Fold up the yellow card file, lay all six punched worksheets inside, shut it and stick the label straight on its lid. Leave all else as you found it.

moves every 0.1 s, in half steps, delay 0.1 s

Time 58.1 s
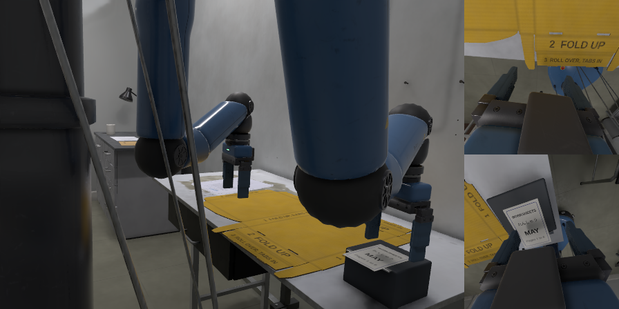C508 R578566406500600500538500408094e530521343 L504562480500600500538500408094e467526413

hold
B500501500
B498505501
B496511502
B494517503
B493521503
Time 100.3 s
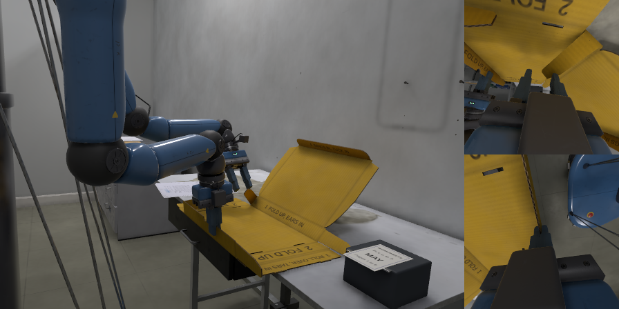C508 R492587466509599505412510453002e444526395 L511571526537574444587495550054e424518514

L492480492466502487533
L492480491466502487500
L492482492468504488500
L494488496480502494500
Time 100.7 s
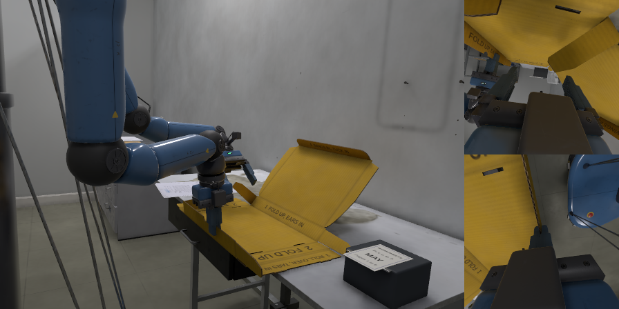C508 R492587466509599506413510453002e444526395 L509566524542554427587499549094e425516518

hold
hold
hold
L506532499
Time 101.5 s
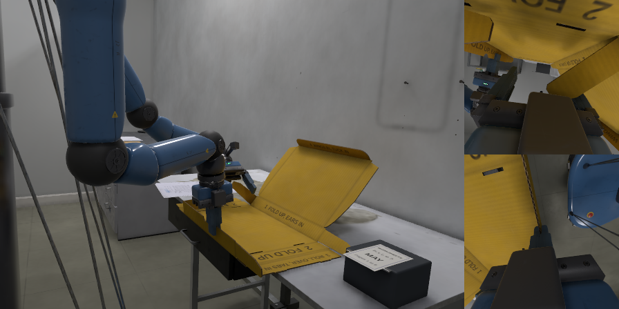C508 R492587466509599506413510453002e444526395 L509577523541548423588501547094e430512523

L465534480
L468536472
R500500500 L476536471
L485530480
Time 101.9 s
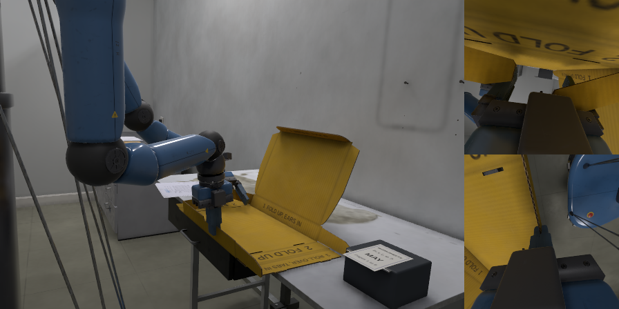C508 R492587466509599506413511453002e444526395 L502585518542549423588500548094e425516519

L492524491
L496522495
L495524493
L493524494
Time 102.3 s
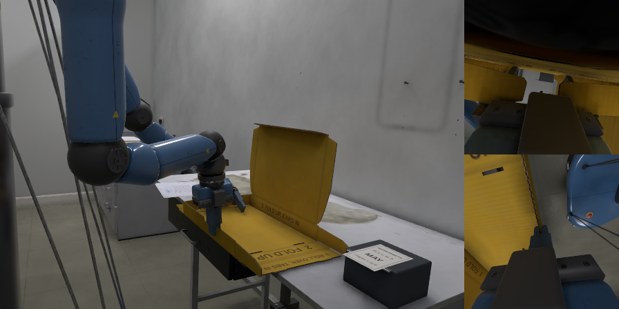C508 R492587466508600505412510453003e444526396 L501588517541549423588500547093e427515520

hold
hold
hold
R501496502499498498511
hold
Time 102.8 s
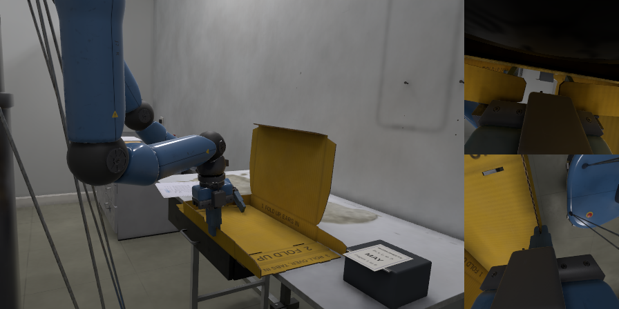C508 R491587466508600505412509453003e444526396 L501588517542548423588500548094e427514520

hold
hold
R503500503500500500513
hold
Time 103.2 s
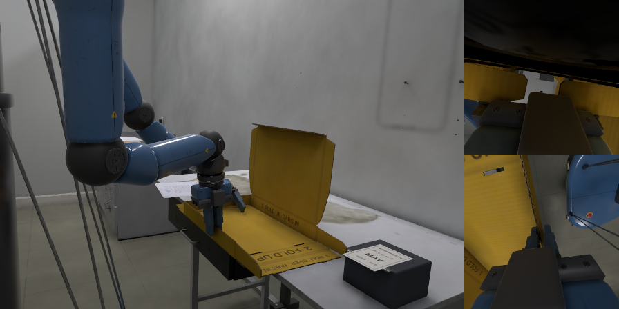C508 R491587466509599505413510452020e444526396 L501588517542547422588500547094e428514521

hold
hold
R503484497
R503450486500498500500
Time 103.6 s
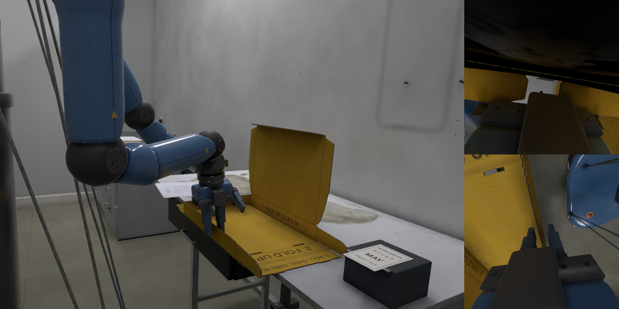C508 R491585466509599505413510452027e444526395 L501588517542547422588500547094e428514521

R506444469498490501494
R513468451496476502500
R519490439495466502490
R522500436495464504500
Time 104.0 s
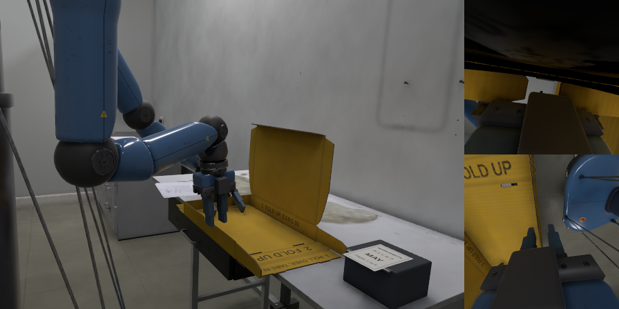C508 R494577455507600505421509439020e440526391 L501588517542547422588500547094e428514521

R524502435495464504492
R522502436495464502500
R522502436495464502497
R522502436495464502500
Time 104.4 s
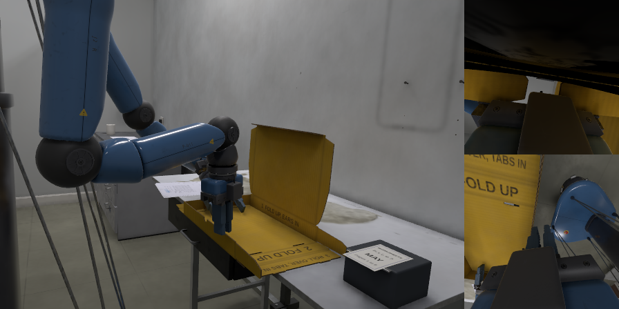C508 R498577440503600504441505419007e434525389 L501588517542547422588500547094e428514521

R524502435495464502500
R524502435495464502500
R523514442495468502493
R521534458496476502500
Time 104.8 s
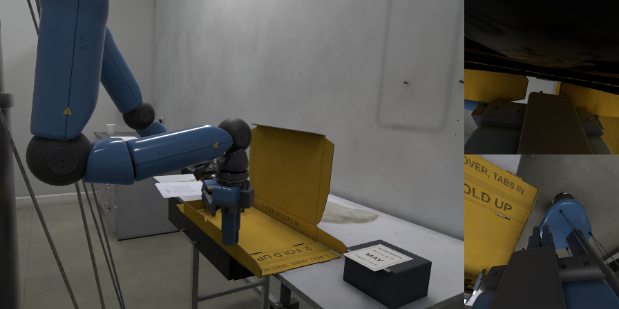C508 R503578426501600501464502407000e431525390 L501588517542547422588500547094e428514521

R524550481496482502500
R532558503498484501500
R544546520500480500500
R556522534499472498500
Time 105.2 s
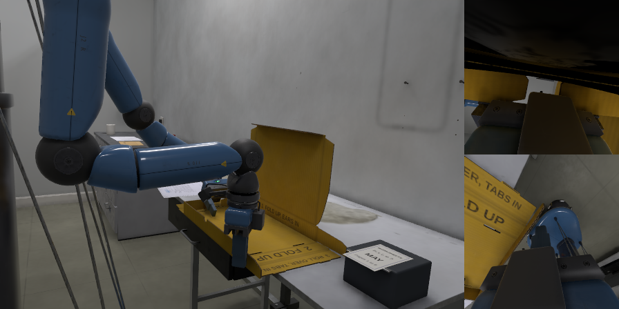C508 R509589425500600501478501402000e436526393 L501588517542547422588500547094e428514521

R558504547499466498500
R548500555500464500500
R535500561500464500500
R523500567500464500500
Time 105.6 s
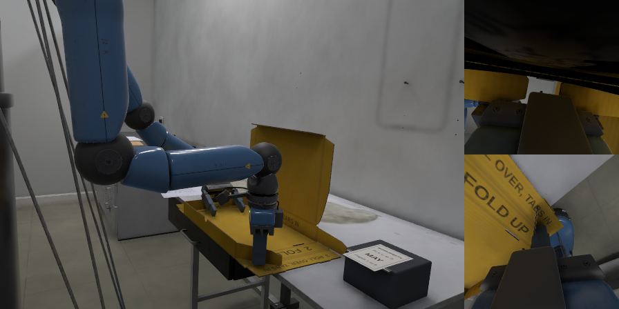C508 R519590436500600500505500400000e449526399 L501588517542547422588500547094e427514521

R505502570500464500500
R486502574500464500500
R465502570500468500500
R446502561500470500500
